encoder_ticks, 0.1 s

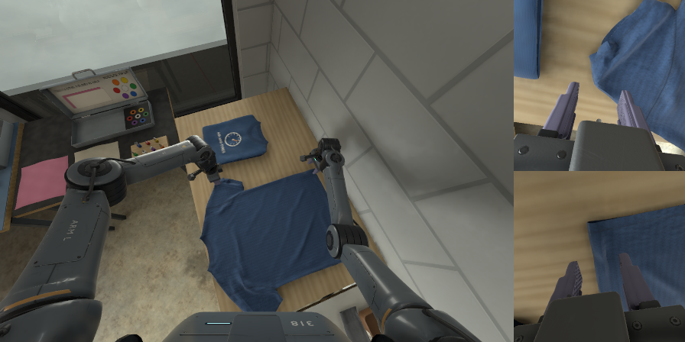R joints 25 2 4 59 -2 -84 67, 565 -290 90, 0 0 -100, -94 -34 0, 48. L joints 70 24 -112 67 -56 -6 65, 507 203 89, 0 0 -100, -94 -35 0, 50. Torso joints 698. Base. Head 0 69. Camera 216 0 925, 36 0 -93, 0 -100 0
2330,2074,2097,2722,2023,1087,2812,48,2844,2326,773,2811,1416,1985,2785,50,698,0,0,2048,2048,2830

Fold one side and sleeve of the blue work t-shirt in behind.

2352,2083,2099,2647,2006,1144,2823,43,2817,2300,768,2759,1441,1988,2766,44,698,0,0,2048,2048,2829
